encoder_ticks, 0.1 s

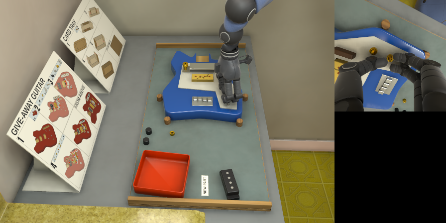R joints 120 43 -120 117 -73 16 35, 681 -252 60, -1 0 -100, -57 82 0, 7, tips 0 -18 159, 15 15 160, -15 9 160. Torso joints 545. Base. Camera 490 762 911, 29 -68 -67, -93 -35 -5
3416,2539,679,3376,1217,2226,2447,7,0,-18,159,15,15,160,-15,9,160,545,0,0,2048

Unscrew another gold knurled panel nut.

3418,2542,679,3381,1221,2223,2399,0,0,-14,157,15,12,159,-15,10,159,545,0,0,2048
